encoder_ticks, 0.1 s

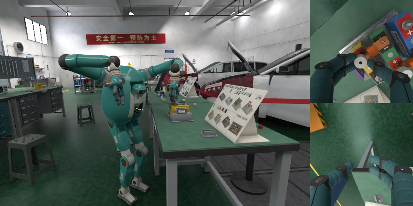R joints 72 113 -54 122 94 -77 -87, 395 -449 205, 28 -16 -95, -46 84 -28, 31, tips 0 -25 146, 12 24 147, -12 24 147. L joints 114 41 -91 89 -71 79 160, 473 29 149, -2 -1 -100, -2 100 -1, 21, tips 0 20 145, 12 -18 147, -12 -19 146. Torso joints 470. Base. Camera 1101 -1073 378, -58 79 -19, 81 59 -3
2867,3329,1438,3435,3116,1171,1062,31,0,-25,146,12,24,147,-12,24,147,3350,2513,1016,3062,1243,2947,3865,21,0,20,145,12,-18,147,-12,-19,146,470,0,0,2048

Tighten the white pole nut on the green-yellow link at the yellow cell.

2866,3328,1437,3435,3115,1171,1062,31,0,-25,146,12,24,147,-12,24,147,3331,2513,1040,3061,1225,2960,3591,5,0,12,142,12,-12,144,-12,-13,145,470,0,0,2048
